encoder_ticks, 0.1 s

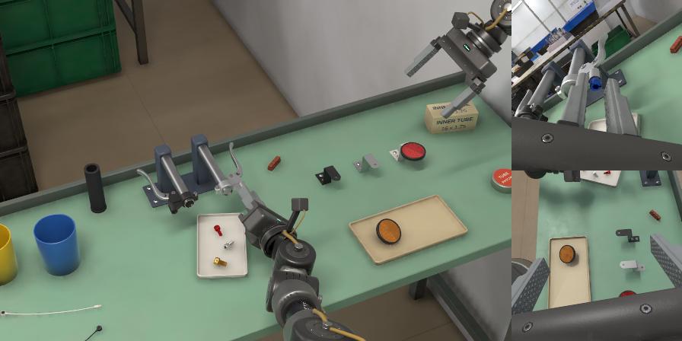R joints 162 20 112 117 71 32 -79, 410 -473 294, 56 48 -68, 75 -64 16, 110. L joints 82 -13 -122 56 21 -28 -127, 699 -254 109, 70 -71 -5, -49 -43 -75, 19. Torso joints 617. Camera 252 867 1305, 26 -68 -68, -93 -36 0
3886,2272,3320,3374,2858,2417,1146,110,2985,1899,665,2691,2286,1732,605,19,617

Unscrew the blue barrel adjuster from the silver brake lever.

3886,2273,3321,3374,2858,2417,1147,110,2986,1899,666,2690,2284,1733,607,0,617
